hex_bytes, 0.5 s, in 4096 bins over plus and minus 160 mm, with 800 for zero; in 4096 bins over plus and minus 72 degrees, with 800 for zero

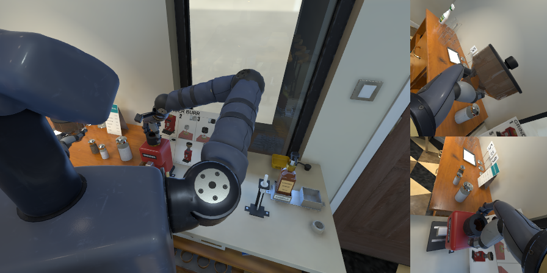R -231 525 708, 0 100 0, -71 0 70, 65, tips 16 7 125, 24 87 126, 6 87 126, -10 40 66, -22 40 59. L -496 460 655, 47 4 88, 88 -4 -47, 18, tips 18 -38 124, 24 -80 129, 3 -63 127, -13 -113 120, -31 -111 98. Base. Camera 763, 0 59 80, 100 0 0

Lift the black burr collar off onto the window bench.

80280780180380FD4B52080080080080080080080080080080080080080C7F2807800800800800800800F78800800800800800800800800800800800800800800800800800800
